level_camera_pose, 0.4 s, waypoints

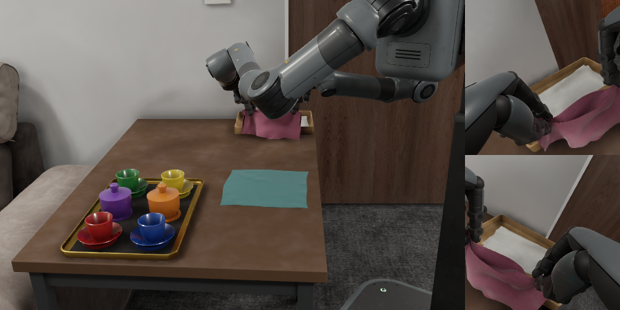R 171 493 1553, -26 96 11, 4 -10 99, 0, tips 15 39 121, 24 50 125, 6 51 121, -14 43 56. L 38 494 1564, 27 96 5, -17 10 -98, 0, tips 15 -39 123, 24 -52 125, 6 -56 122, -14 -43 56. Base. Camera 584, -2 38 92, 100 4 0
R543623638474596511504490599000t500500500i500500500m500500500r500500500 L510624641527596505483510402000t500500500i500500500m500500500r500500500 B500500500

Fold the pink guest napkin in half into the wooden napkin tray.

R544624648474596510504490599000t504517493i499486494m500497498 L511624651526596505482509402000t505478491i499517493m500505498
